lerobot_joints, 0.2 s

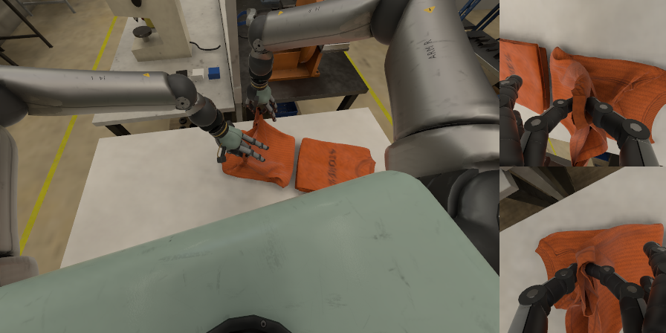R joints 103 29 -119 87 -66 6 -94, 616 -204 198, 11 -3 -99, -48 -88 -3, 1, tips 0 -9 146, 23 78 145, 0 10 147, -23 80 145. L joints 96 16 -111 104 -44 12 61, 427 -91 197, -17 -42 -89, 45 77 -45, 1, tips 0 11 145, 23 -78 145, 0 -8 148, -23 -85 142. Torso joints 853. Base. Camera 116 -19 738, 42 -13 -90, -29 -96 0
{"right_j1.pos": 102.9, "right_j2.pos": 28.9, "right_j3.pos": -119.1, "right_j4.pos": 86.5, "right_j5.pos": -65.6, "right_j6.pos": 6.0, "right_j7.pos": -93.9, "right_grip.pos": 1, "right_thumb_x.pos": 0.0, "right_thumb_y.pos": -8.6, "right_thumb_z.pos": 145.5, "right_index_x.pos": 23.0, "right_index_y.pos": 77.7, "right_index_z.pos": 144.9, "right_middle_x.pos": 0.0, "right_middle_y.pos": 10.1, "right_middle_z.pos": 147.1, "right_ring_x.pos": -23.0, "right_ring_y.pos": 79.6, "right_ring_z.pos": 144.8, "left_j1.pos": 96.3, "left_j2.pos": 15.8, "left_j3.pos": -111.3, "left_j4.pos": 103.8, "left_j5.pos": -44.4, "left_j6.pos": 12.1, "left_j7.pos": 60.6, "left_grip.pos": 1, "left_thumb_x.pos": 0.0, "left_thumb_y.pos": 10.7, "left_thumb_z.pos": 145.1, "left_index_x.pos": 23.0, "left_index_y.pos": -77.6, "left_index_z.pos": 145.3, "left_middle_x.pos": 0.0, "left_middle_y.pos": -8.4, "left_middle_z.pos": 147.7, "left_ring_x.pos": -23.0, "left_ring_y.pos": -85.3, "left_ring_z.pos": 142.4, "t1.pos": 852.7, "forward.pos": 0.0, "left.pos": 0.0, "turn_left.pos": 0.0}

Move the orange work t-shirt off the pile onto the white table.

{"right_j1.pos": 102.7, "right_j2.pos": 28.3, "right_j3.pos": -119.1, "right_j4.pos": 86.0, "right_j5.pos": -65.7, "right_j6.pos": 6.1, "right_j7.pos": -93.9, "right_grip.pos": 0, "right_thumb_x.pos": 0.0, "right_thumb_y.pos": 6.3, "right_thumb_z.pos": 138.5, "right_index_x.pos": 23.0, "right_index_y.pos": 77.7, "right_index_z.pos": 144.8, "right_middle_x.pos": 0.0, "right_middle_y.pos": -11.9, "right_middle_z.pos": 136.1, "right_ring_x.pos": -23.0, "right_ring_y.pos": 80.0, "right_ring_z.pos": 144.5, "left_j1.pos": 96.1, "left_j2.pos": 16.0, "left_j3.pos": -111.5, "left_j4.pos": 103.6, "left_j5.pos": -44.3, "left_j6.pos": 12.1, "left_j7.pos": 60.2, "left_grip.pos": 0, "left_thumb_x.pos": 0.0, "left_thumb_y.pos": -3.8, "left_thumb_z.pos": 138.8, "left_index_x.pos": 23.0, "left_index_y.pos": -77.7, "left_index_z.pos": 144.6, "left_middle_x.pos": 0.0, "left_middle_y.pos": 13.5, "left_middle_z.pos": 136.1, "left_ring_x.pos": -23.0, "left_ring_y.pos": -88.1, "left_ring_z.pos": 140.0, "t1.pos": 852.6, "forward.pos": 0.1, "left.pos": 0.1, "turn_left.pos": 0.0}
